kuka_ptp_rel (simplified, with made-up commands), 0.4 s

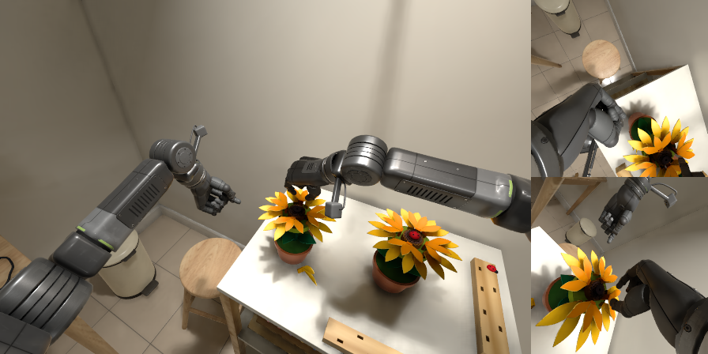R joints 70 64 -73 115 60 -51 3, 497 -242 1026, 32 -17 -93, 66 74 9, 12, tips 15 28 124, 15 66 126, 6 44 74, -10 40 66, -21 39 59. L joints 64 5 -53 62 63 -83 101, 556 -83 987, -26 -79 -55, -52 -37 77, 0, tips 21 -44 80, 18 -47 124, 6 -44 74, -10 -40 67, -22 -39 60. Torso joints 362. Base. Head -16 39. Camera 77 -26 1465, 74 -21 -64, -28 -96 0

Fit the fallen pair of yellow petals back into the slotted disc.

R: PTP_REL {A1 0.08, A2 0.10, A3 0.10, A4 -0.01, A5 0.25, A6 -0.06, A7 -0.19}
R: GRIP(12.4)
R: SET_thumb({thumb_x 4.3, thumb_y 0.3, thumb_z 0.0})
R: SET_index({index_x 0.1, index_y 2.7, index_z 0.0})
R: SET_middle({middle_x 0.0, middle_y -0.9, middle_z 1.0})
